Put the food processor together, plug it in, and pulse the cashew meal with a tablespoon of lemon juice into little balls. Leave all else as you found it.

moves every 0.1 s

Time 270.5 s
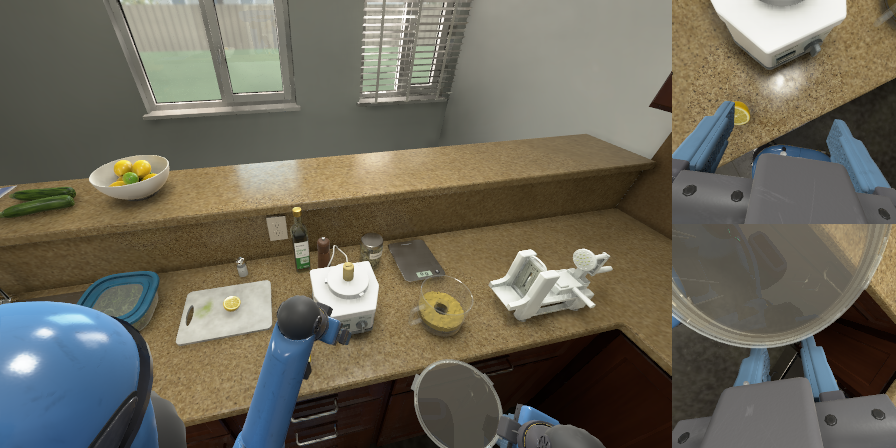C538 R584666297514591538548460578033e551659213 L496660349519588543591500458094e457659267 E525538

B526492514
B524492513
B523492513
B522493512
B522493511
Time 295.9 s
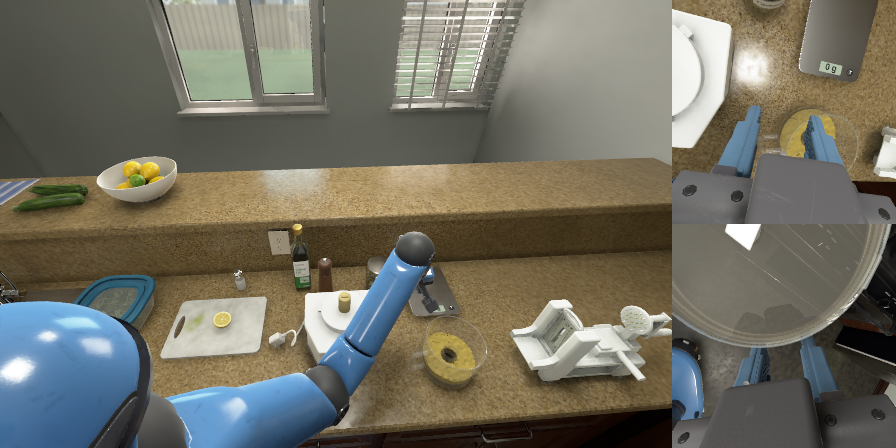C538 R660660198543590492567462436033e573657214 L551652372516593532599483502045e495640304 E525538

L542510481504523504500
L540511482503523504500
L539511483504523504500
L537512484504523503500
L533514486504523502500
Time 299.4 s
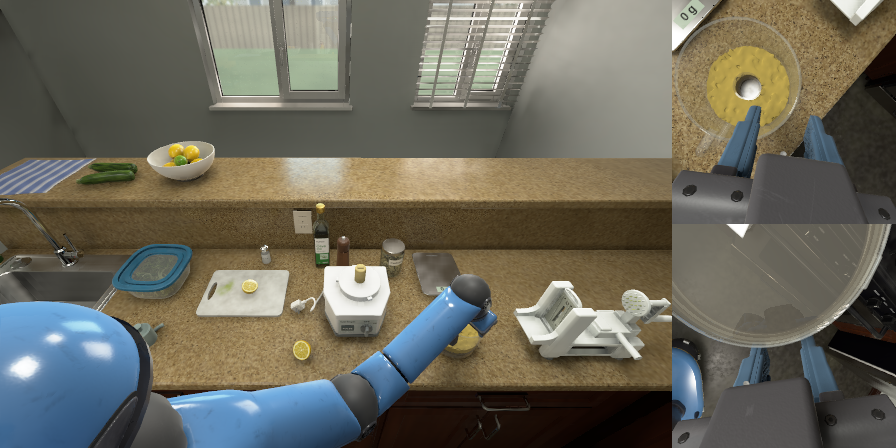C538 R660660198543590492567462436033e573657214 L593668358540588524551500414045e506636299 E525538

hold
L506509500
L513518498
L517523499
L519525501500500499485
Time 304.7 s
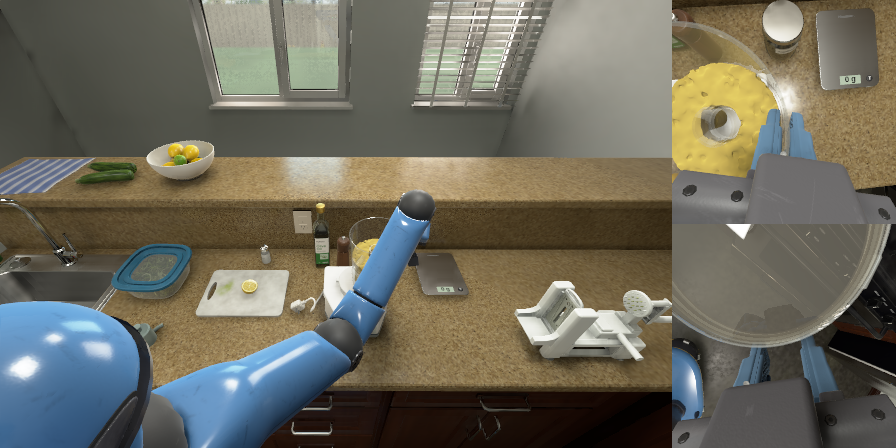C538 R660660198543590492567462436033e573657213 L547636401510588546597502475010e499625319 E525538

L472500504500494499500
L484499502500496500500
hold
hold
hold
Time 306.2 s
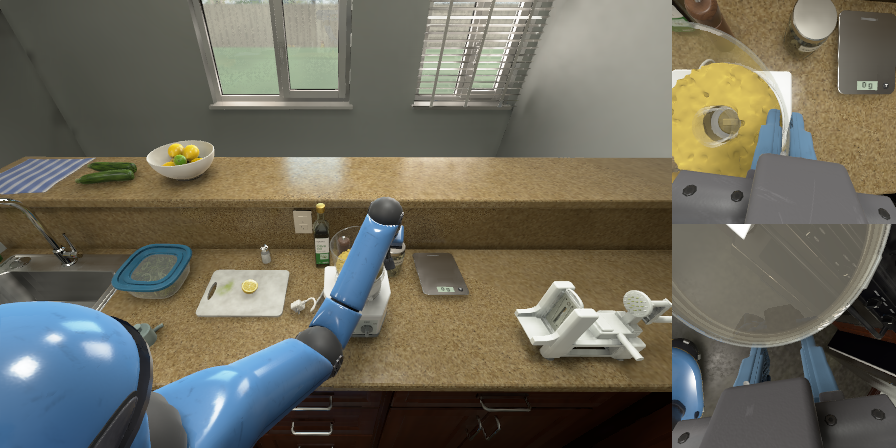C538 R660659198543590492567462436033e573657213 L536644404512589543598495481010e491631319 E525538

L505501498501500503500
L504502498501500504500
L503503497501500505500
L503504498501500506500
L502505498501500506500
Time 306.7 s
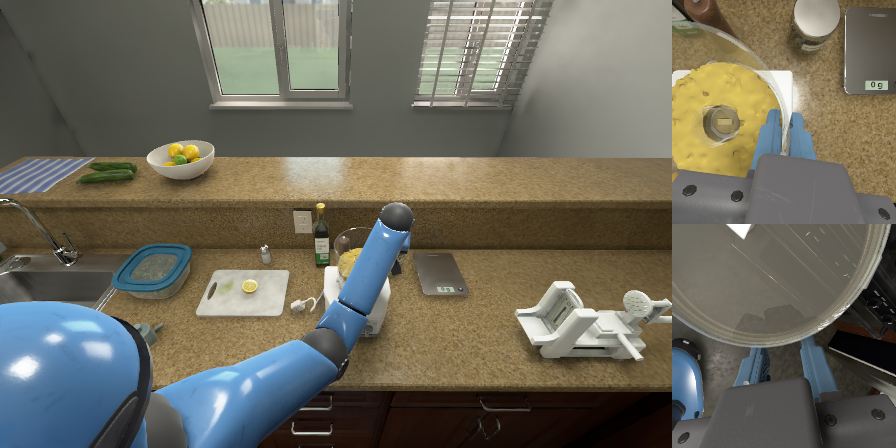C538 R660659198543590492567462436033e573657213 L538647403506589545598503481010e494630318 E525538

L501505498501500506500
L500504498
L500501499500500503500
L499499499
hold
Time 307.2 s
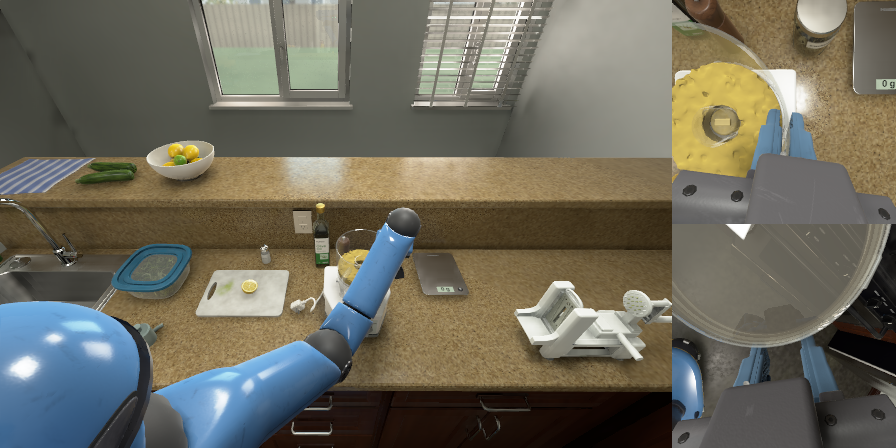C538 R660660198543590492567462436033e573657214 L539650403501589546598509481010e495630317 E525538

hold
hold
L498506499500500500500
L497515499500500498500
L497518500500500498500
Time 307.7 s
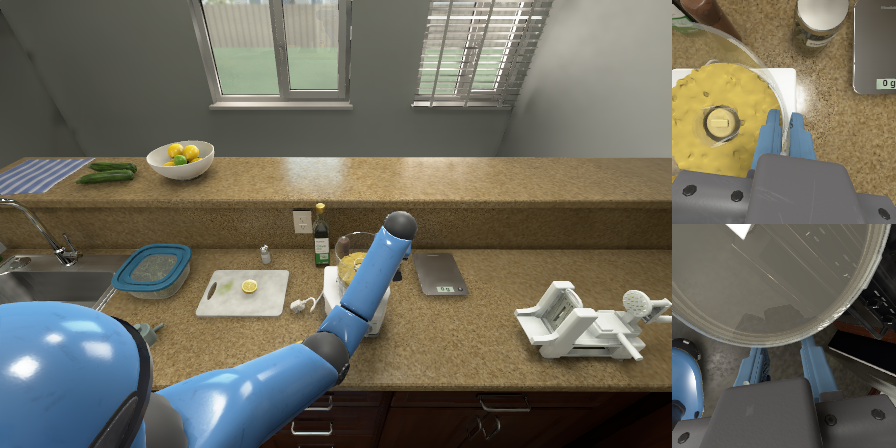C538 R660660198543590492567462436033e573657214 L538654403503589545598506481010e493632316 E525538

L497515500
L498512499499500500500
L499509499
L500505498
hold
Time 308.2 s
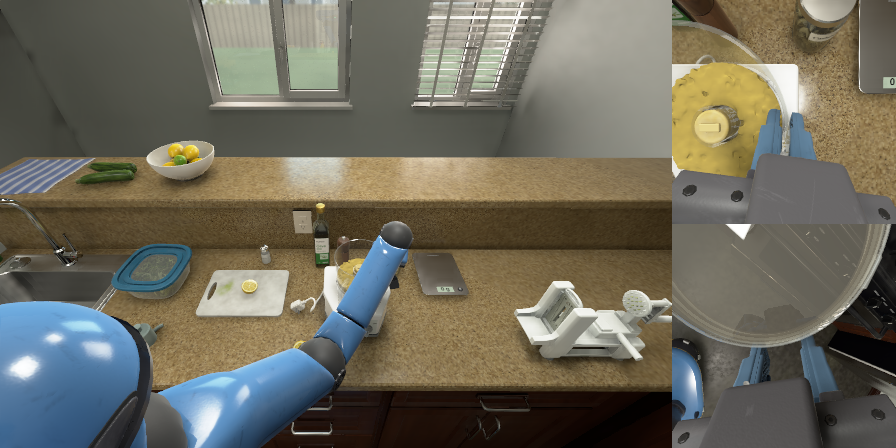C538 R660660198543590492567462436033e573657214 L538660404504589546598506481010e492634315 E525538

L500501499499500501500
L500501500
L499499500500499501500
hold
L500500499500500501500
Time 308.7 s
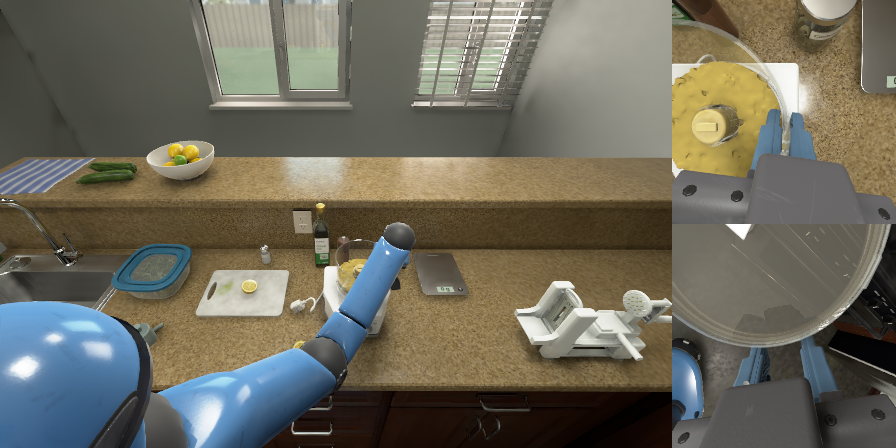C538 R660660198543590492567462436033e573657214 L538661403502589545598508481010e493633315 E525538

L500501499500500502500
hold
L500501499
L501501499501500502500
L501502499501500503500
hold
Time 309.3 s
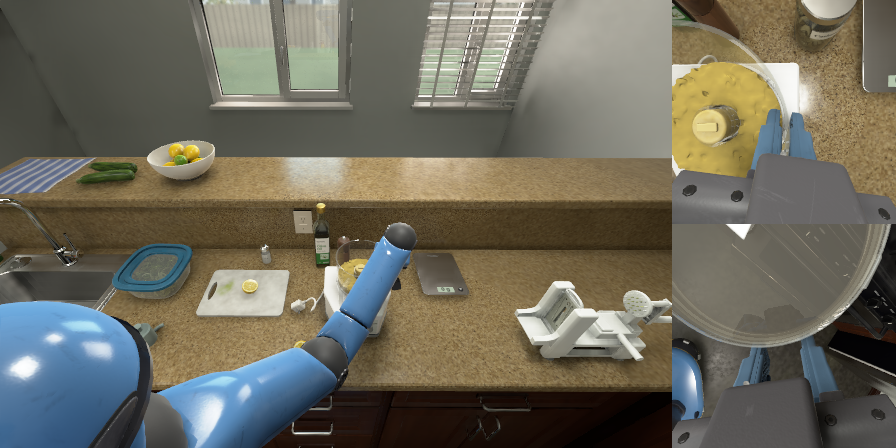C538 R660659198543590492567462436033e573657214 L539661404501589545598509480010e494633315 E525538

hold
L501502496500504502500
L500501493500509502500
L499501490500514501500
L498501488500516501500
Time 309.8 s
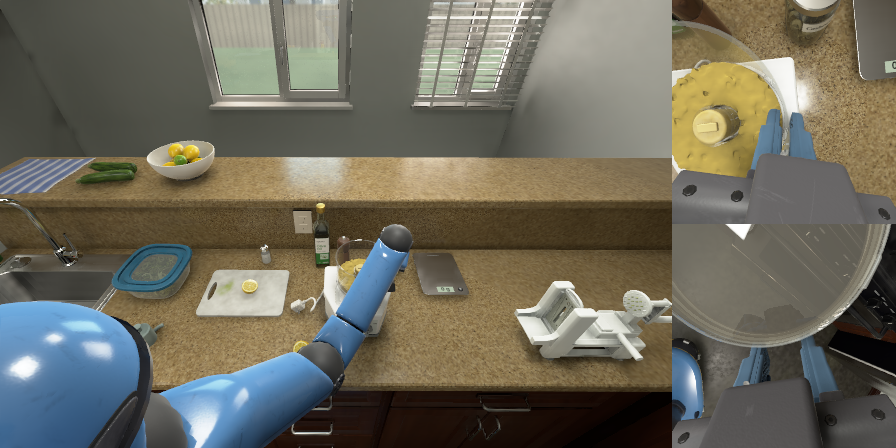C538 R660660198543590492567462436033e573657214 L539661401507589545594509468010e491636313 E525538

L498501488500516501500
L497500488500516501500
L496500488500517501500
L495500489500517501500
L494500489500517501500
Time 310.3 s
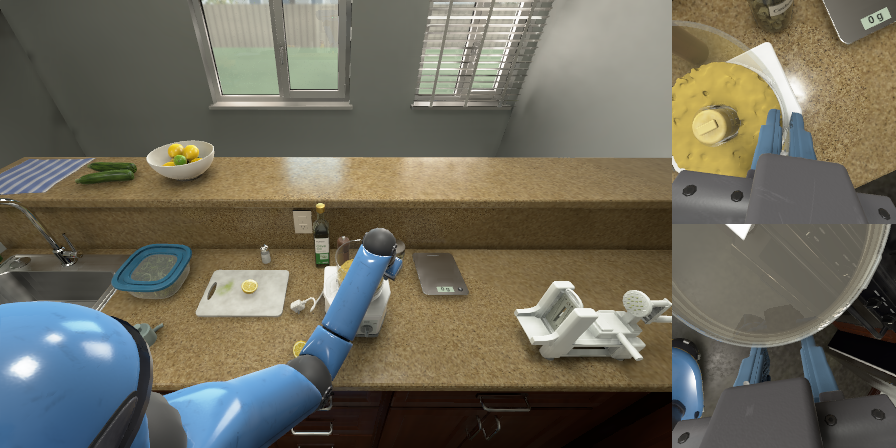C538 R660660198543590492567462436033e573657214 L537661395521589540579509439010e485641310 E525538

L494500490500516501500
L494500491500514501500
L495499492500512501500
L496496495
L497492495
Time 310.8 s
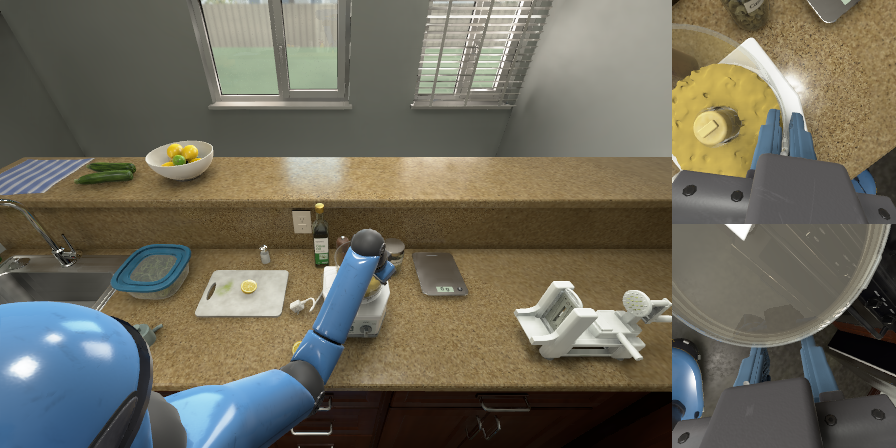C538 R660660197543590492567462436033e572657213 L534661391527589536565510425010e481643308 E525538

L497491496
hold
hold
hold
hold
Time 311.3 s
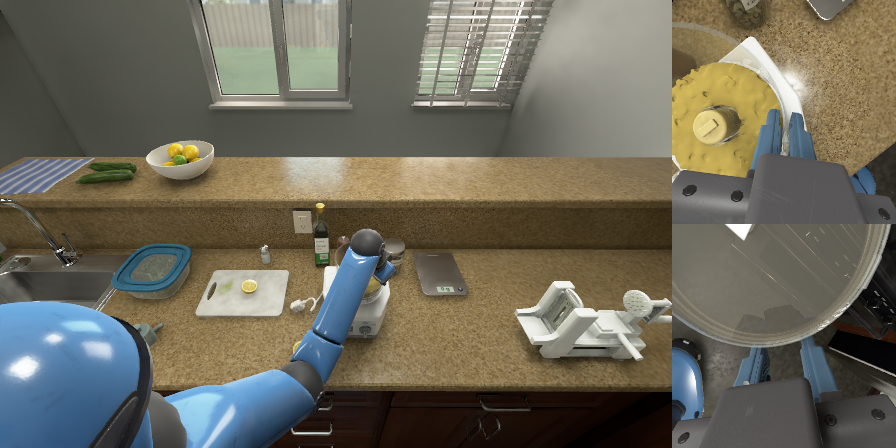C538 R660660198543590492567462436033e573657213 L534661391528590535564509424010e482643308 E525538

hold
L499496500500501500500
L499501500500500500526
L499502501
hold
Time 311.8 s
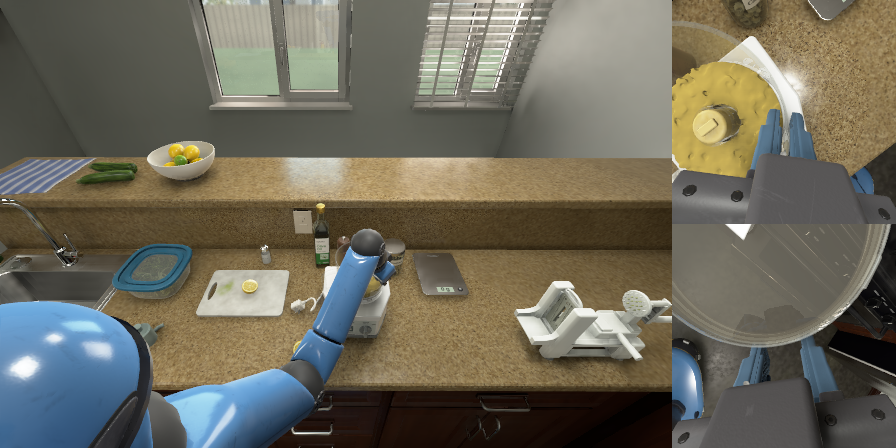C538 R660660198543590492567462436033e573657214 L535661392528590535565509424016e482643309 E525538

hold
hold
hold
L500499499
hold
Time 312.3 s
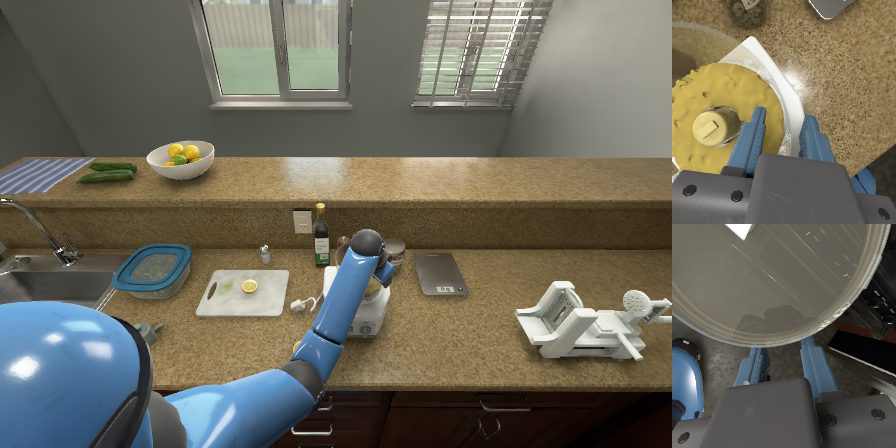C538 R660660198543590492567462436033e573657214 L535662392528590535564509424036e482643309 E525538

L499498499
L496489496
L493479492
L491472489
L490469488
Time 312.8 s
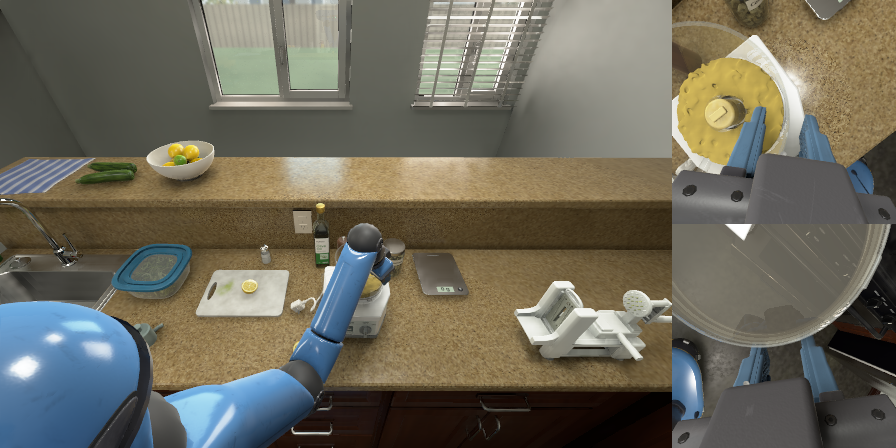C538 R660660198543590492567462436033e573657214 L532653388528590535564510424036e482643309 E525538

L488469489500499500500
L483471492500498500540
L470479500499494499540
L457487509499490498540
L449494516500488498540
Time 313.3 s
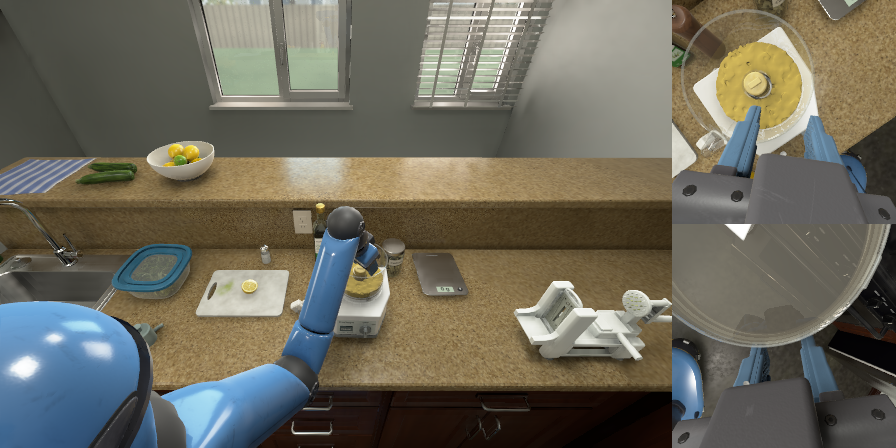C538 R660660198543590492567462436033e573657214 L518640387526589537571508430053e478642312 E525538

L445499518500487498527
L443501517499486498500
L443502515499485499500
L443503513499485499500
L443505511498485499500
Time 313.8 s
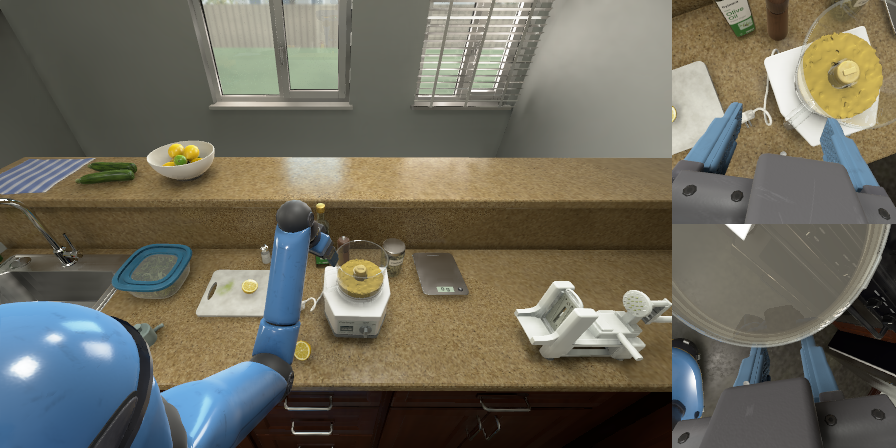C538 R660660198543590492567462436033e573657214 L487641396519589542587504452080e465643314 E525538

L442508509497484500500
L442510508496485501500
L442512506495485501500
L443515504495484501500
L444517503494484501500
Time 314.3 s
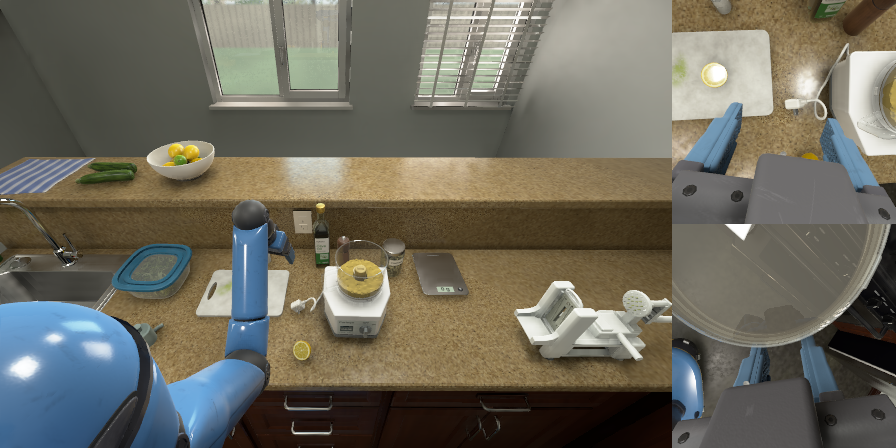C538 R660660198543590492567462436033e573657214 L455647400506592538598502479080e454643315 E525538

L445519502494484501500
L445520500494484501500
L445521499494485501500
L446522497495485501500
L446523494496485502500
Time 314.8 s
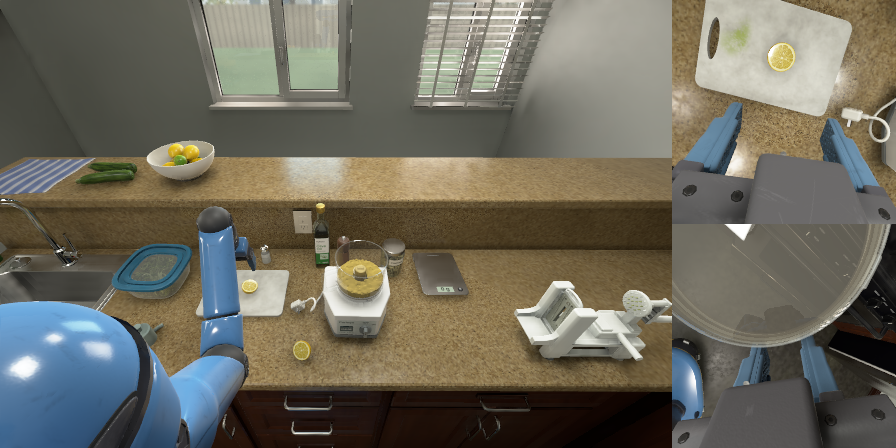C538 R660660198543590492567462436033e573657214 L424659400496596527600502509080e443641316 E525538

L446522491497485502500
L448521488498486501500
L448521485499486501500
L448520483501486501500
L450519480502486501500
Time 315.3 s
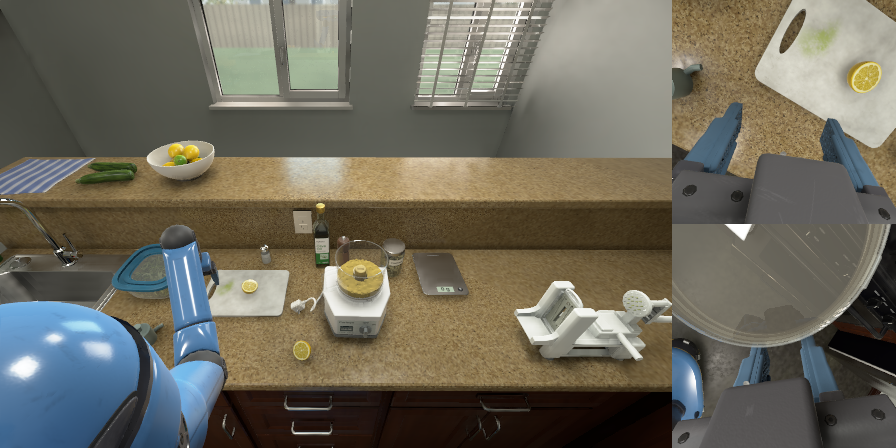C538 R660660198543590492567462436033e573657214 L394671394487597522593504536080e433641312 E525538

L451517476503486501500
L451515473504487502500
L452514471505487502500
L454513469506486502500
L458511469506487502500
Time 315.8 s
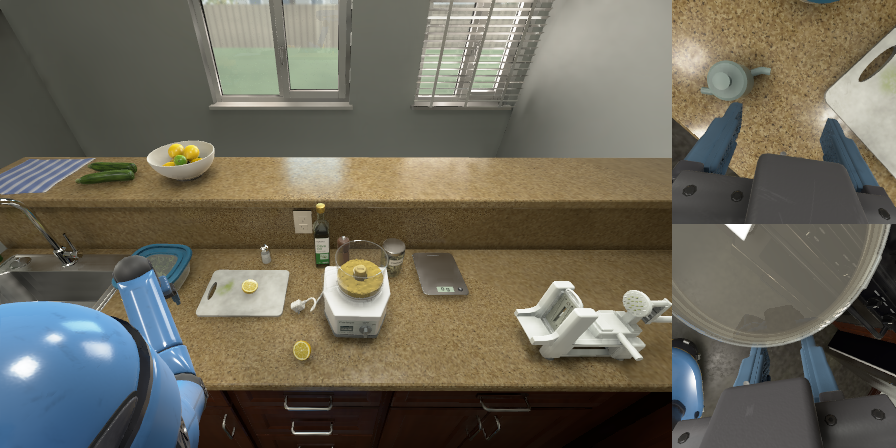C538 R660660198543590492567462436033e573657214 L367680378479595525580502560080e427645302 E525538

L466508474505489502500
L475506481503492501500
L487503490
hold
L500500501
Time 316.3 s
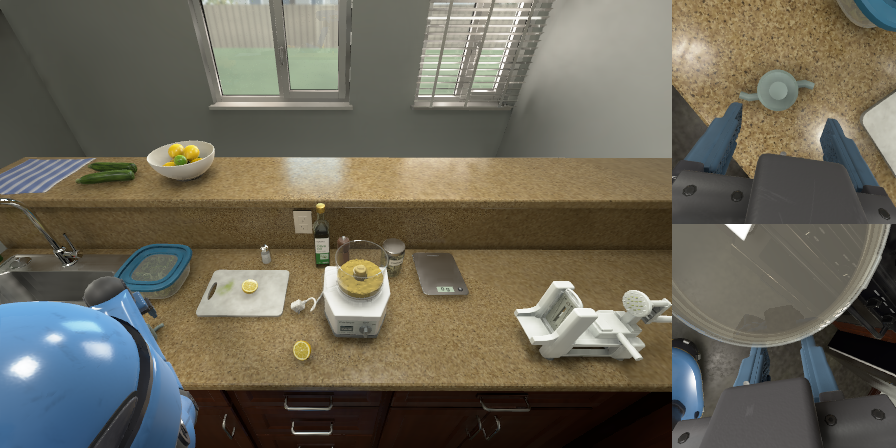C538 R660660198543590492567462436033e573657214 L356683370475593527573500569080e424646297 E525538

hold
L499501501501499500492
L496510502
L491520504500500500500
L488527506
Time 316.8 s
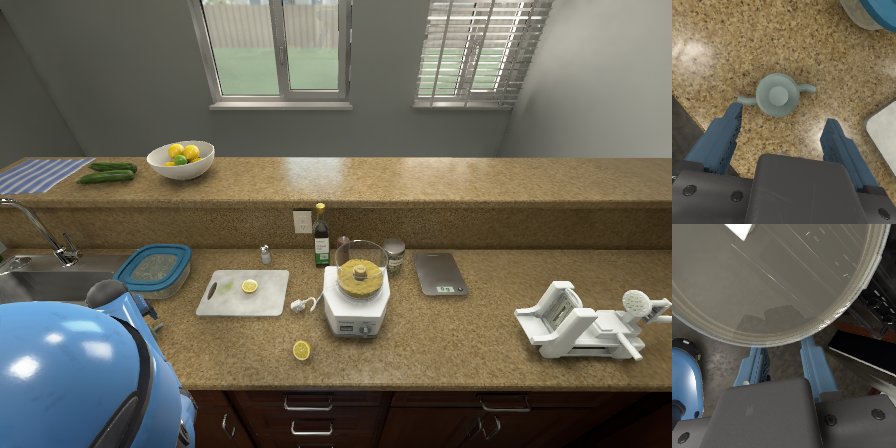C538 R660660198543590492567462436033e573657214 L354688371474593527572500569080e423646298 E525538

L488529506
L490526506
L492521505
L494518504
L495515504
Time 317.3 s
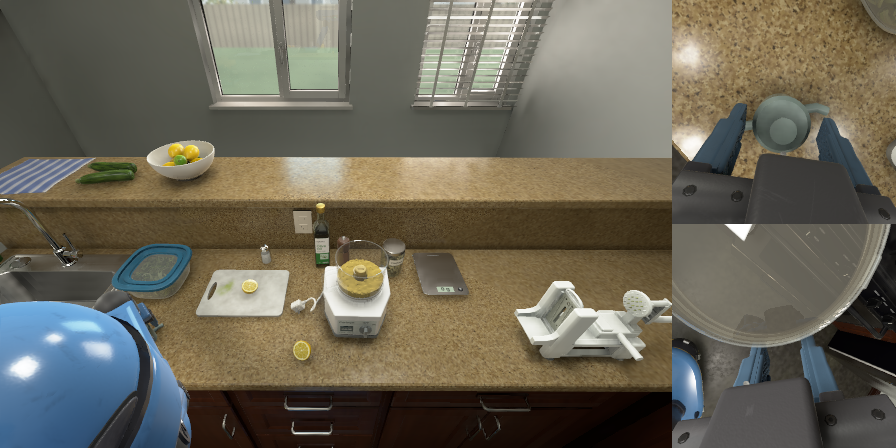C538 R660660198543590492567462436033e573657214 L349701374475593527572500569072e420643301 E525538

L497510503
L499503501
hold
L500500499500500500460
L500500500500500500460
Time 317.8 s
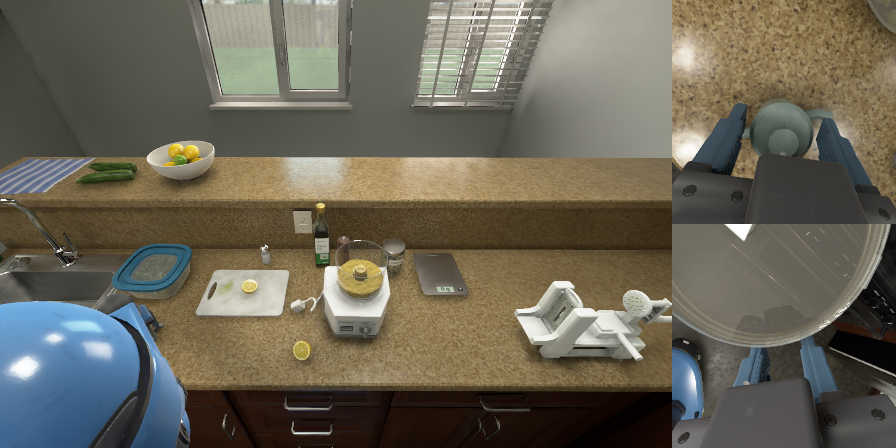C538 R660660198543590492567462436033e573657214 L348704375474593527572500569072e419642302 E525538

L500500500500500500460
hold
L500500500500500500460
L500500500500500500490
L500500500500500500490
L500500500500500500490
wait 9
L500500501
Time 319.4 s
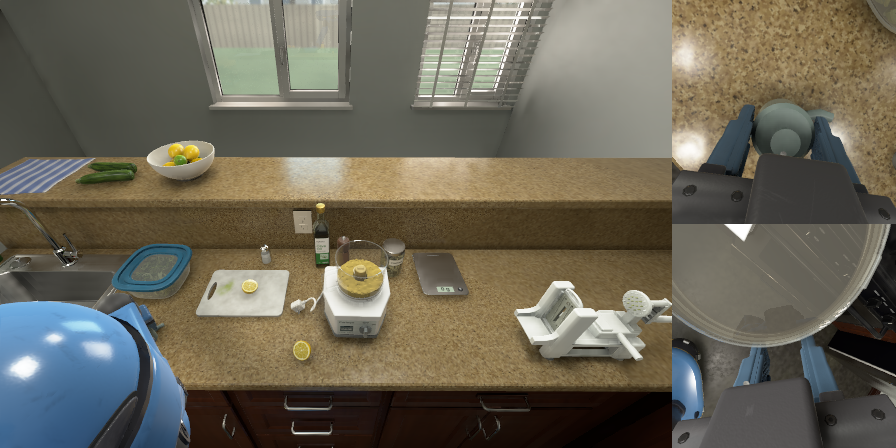C538 R660660198543590492567462436033e573657214 L348704375474593527572500569057e419642302 E525538

hold
hold
hold
L500489500
L500478500
L504473503500501500500
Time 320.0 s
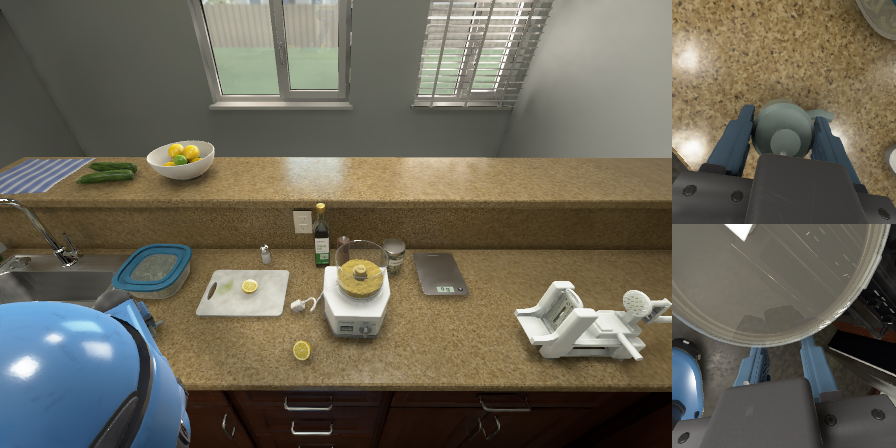C538 R660659198543590492567462436033e573657214 L348699375474593527572500569057e419642302 E525538

L511475507500503500500
L525484515499505499500
L539494523499508498500
L545499526500510498500
L546499527500510498500
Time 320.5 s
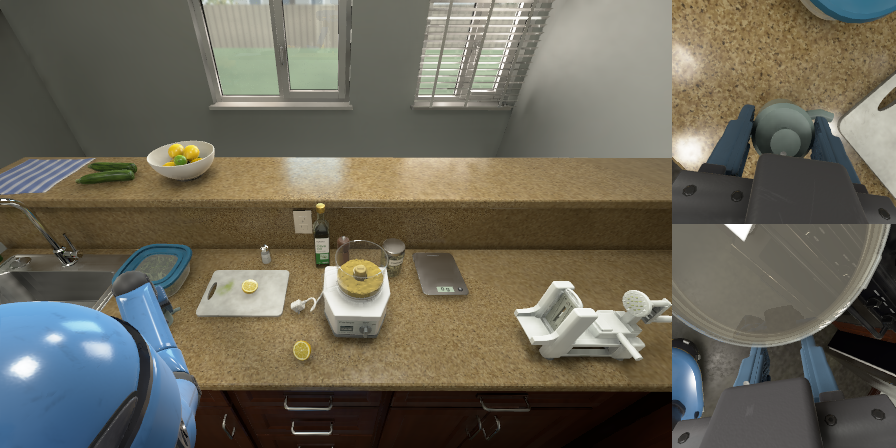C538 R660660198543590492567462436033e573657214 L364692385479593530580499560057e425644304 E525538

L546497527499510498500
L546495525500510498500
L546492524500510499500
L546489523500510499500
L546485522500510498500
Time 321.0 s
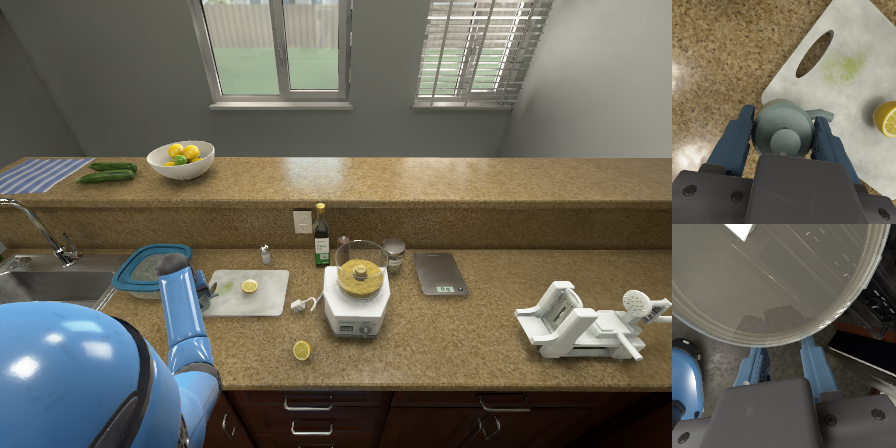C538 R660660198543590492567462436033e573657214 L390688399487594532590497544057e433644309 E525538

L545482521499509498500
L543477520499509499500
L542473519500509499500
L540472517500509499500
L539469516500508500500
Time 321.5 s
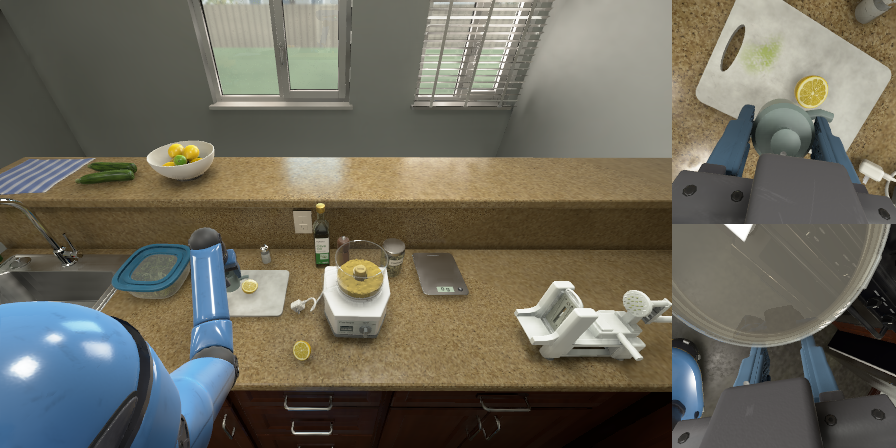C538 R660660198543590492567462436033e573657214 L415675409495594533596496527057e440641316 E525538

L538467514500508500500
L537465513500508500500
L538466511500508500500
L538466510501508500500
L539467508501508500500
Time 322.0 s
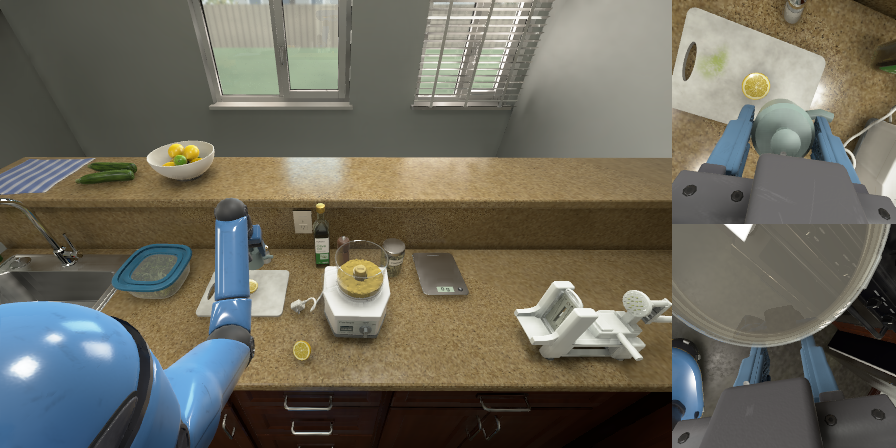C538 R660660198543590492567462436033e573657214 L436656416499594534599497512057e447635324 E525538

L542468506500508500500
L544471504500508501500
L545474502501508501500
L547478500501509500500
L549481498501509500500
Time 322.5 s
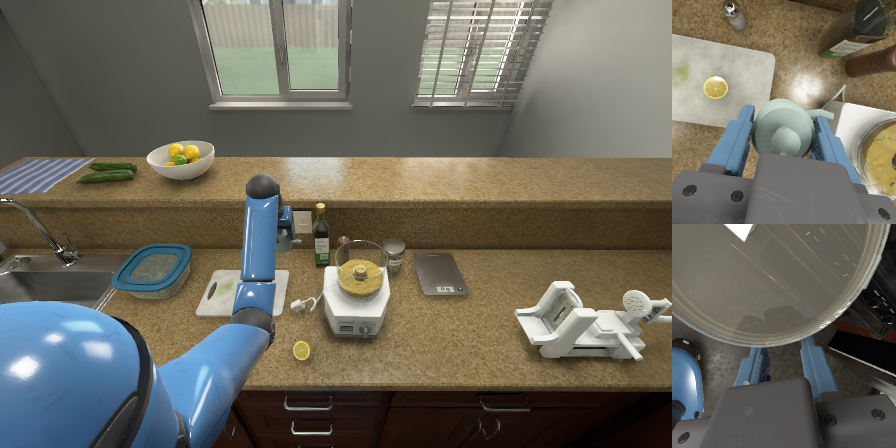C538 R660660198543590492567462436033e573657214 L461641418503594535600498496057e458630330 E525538

L550485496501509500500
L551489494500510500500
L552492491500510500500
L551495489501509500500
L551498487501509500500
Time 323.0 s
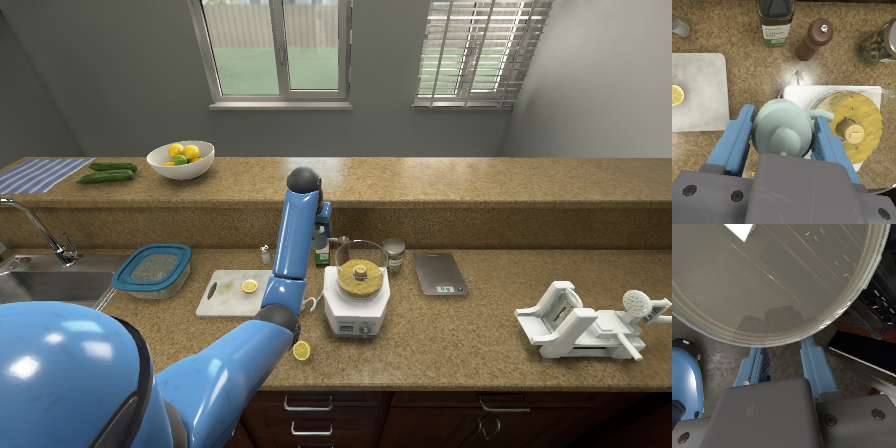C538 R660660198543590492567462436033e573657214 L490635414509593535598499478057e471628330 E525538

L551500486501510500500
L549501484501510500500
L547502484500509500500
L539502487500508500500
L529502490501506499500
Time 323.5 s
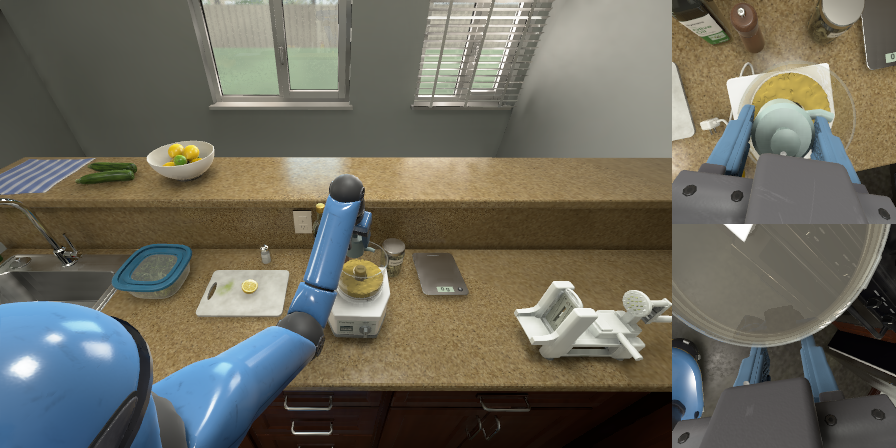C538 R660660198543590492567462436033e573657214 L516636406514593534592500461057e482629326 E525538

L515501494500503499500
hold
L499499500
hold
hold
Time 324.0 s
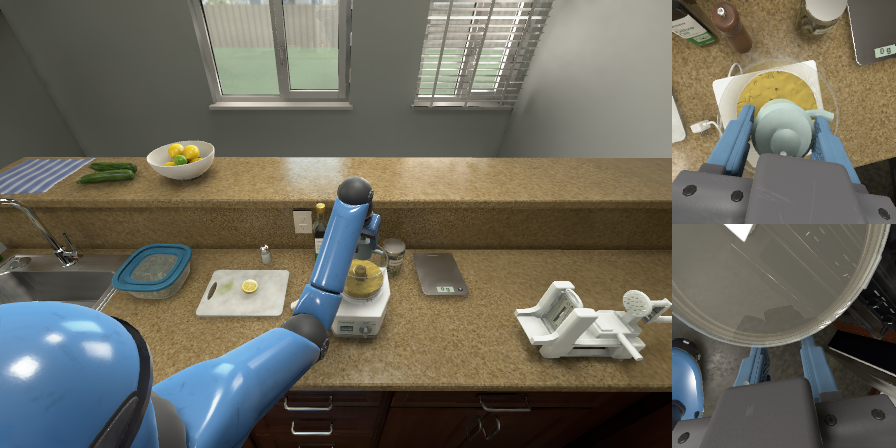C538 R660660198543590492567462436033e573657214 L521636404516593534591499459057e484629325 E525538

hold
hold
L500499499
hold
hold
hold
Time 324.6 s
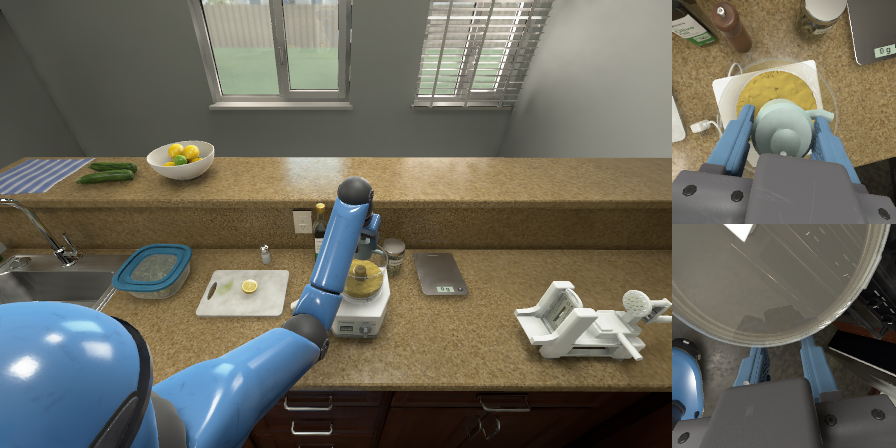C538 R660660198543590492567462436033e573657214 L521636404516593534591499459057e484629325 E525538

L500510501498500501500
L501522503496500502500
L502528504495500503500
L502529505494500503500
L501526504495500502500
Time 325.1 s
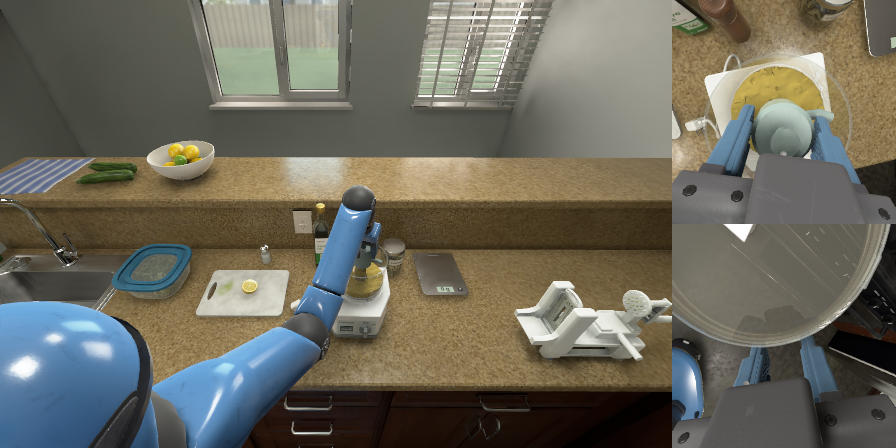C538 R660660198543590492567462436033e573657214 L521648406512596526591500459057e484628326 E525538

L500520502497500501500
L499514500
L499509498
L498505495501500499500
L497502494503500499500
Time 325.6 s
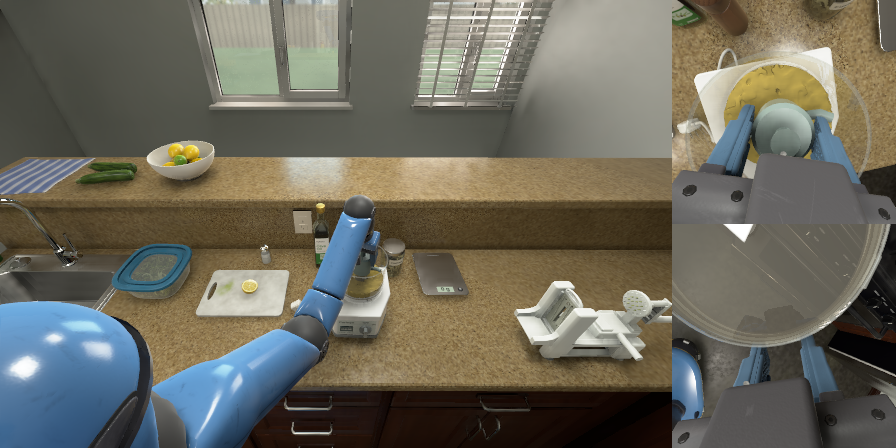C538 R660660198543590492567462436033e573657214 L521655405511596524591499459057e484630324 E525538

L498503496504500498500
L499504498505500497500
L499506499506500498500
L499507499506500498500
hold
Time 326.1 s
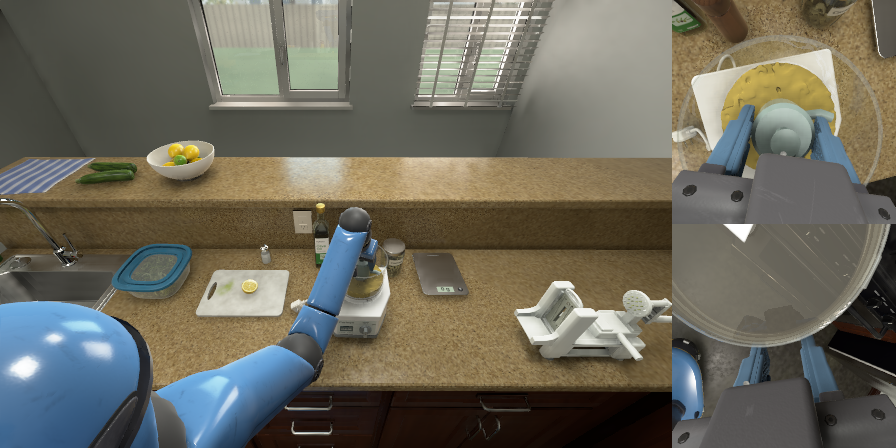C538 R660660198543590492567462436033e573657214 L521658404515593533591500459057e481636318 E525538

hold
hold
hold
L500508500
L500516500
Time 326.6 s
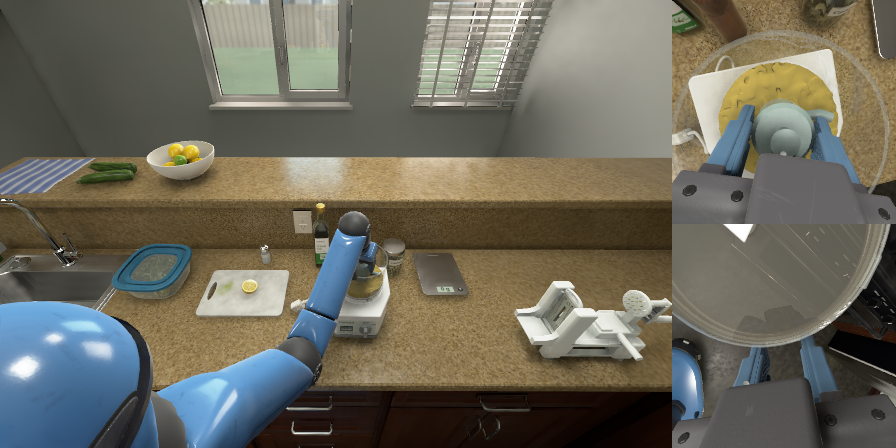C538 R660660198543590492567462436033e573657214 L521661404515593534591500459057e481637317 E525538

L499517500
L499515499
L499515499
L500519501
L500520501
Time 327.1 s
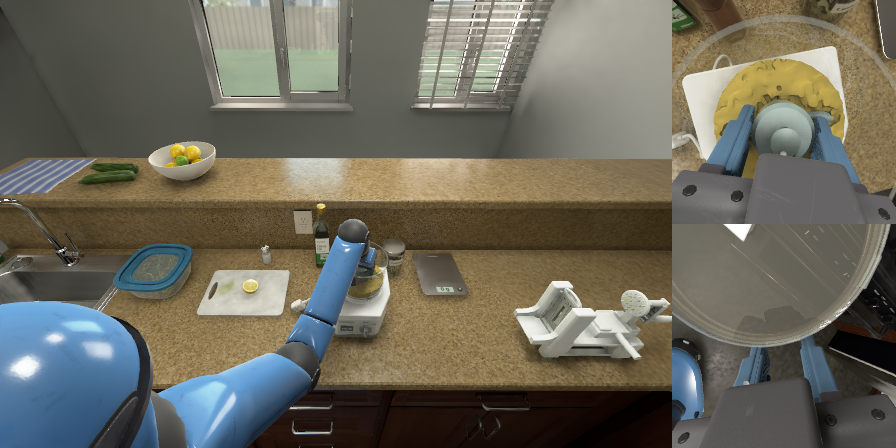C538 R660660199543590493567462436033e573657216 L521664406516592536591500459057e480639318 E525538

L500518501
L500513501
L500508501
L500502501
L500497501
